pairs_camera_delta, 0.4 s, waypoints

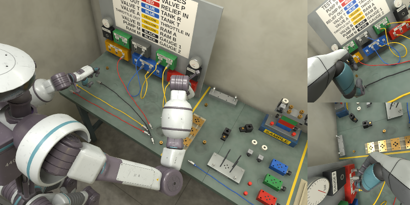R 178 -106 1379, -5 -46 89, 41 80 44, 1, tips 21 43 153, 24 72 155, 9 56 79. L -366 -142 1493, 22 26 94, -51 85 -11, 18, tips 24 -31 133, 25 -85 135, 8 -54 93. Base. Camera 2067, 2 -59 -80

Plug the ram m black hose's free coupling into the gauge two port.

R: position x=+16 y=-14 z=+18 rotation rx=-0.2 ry=+0.5 rz=+0.1 grip=-1 thumb thumb_x=+2 thumb_y=+23 thumb_z=-8 index index_x=+4 index_y=-23 index_z=-9 middle middle_x=+0 middle_y=+0 middle_z=+0 | L: position x=+0 y=+0 z=+0 rotation rx=+0.0 ry=+0.1 rz=+0.0 grip=+1 thumb thumb_x=+0 thumb_y=+0 thumb_z=+0 index index_x=+0 index_y=+0 index_z=+0 middle middle_x=+0 middle_y=+0 middle_z=+0 | base forward=+0 left=+0 turn_left=+0.0
